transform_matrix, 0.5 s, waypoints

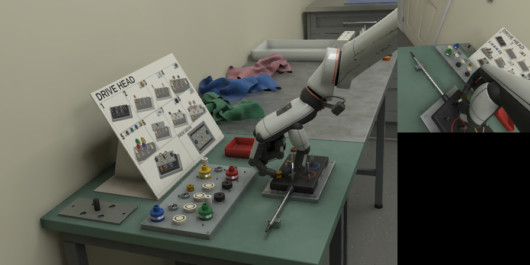R 448 -294 35, 4 -2 -100, 100 4 4, 3, tips 24 49 154, 26 82 156, 9 64 89, -14 60 80, -31 59 72. Base. Camera 444 875 599, 15 -93 -35, -99 -12 -9
matrix: -0.044 0.998 0.037 0.448 0.999 0.044 -0.018 -0.294 -0.020 0.036 -0.999 0.035; gripper: 0.003; thumb: 0.024 0.049 0.154; index: 0.026 0.082 0.156; middle: 0.009 0.064 0.089; ring: -0.014 0.060 0.080; little: -0.031 0.059 0.072
base: 0.000 0.000 0.000

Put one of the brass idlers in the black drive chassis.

matrix: -0.044 0.998 0.037 0.448 0.999 0.044 -0.020 -0.295 -0.021 0.036 -0.999 0.028; gripper: 0.000; thumb: 0.025 0.055 0.152; index: 0.027 0.075 0.153; ring: -0.015 0.060 0.080; little: -0.030 0.059 0.073
